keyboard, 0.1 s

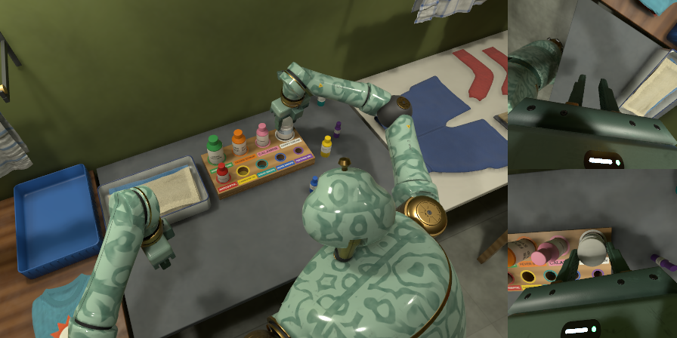R 67 872 844, -10 98 18, 84 -1 54, 50. L -235 776 347, 0 100 1, -59 -1 81, 25. Base. Camera 967, -3 80 60, 100 4 0

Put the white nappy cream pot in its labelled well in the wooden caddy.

R> f2 x5
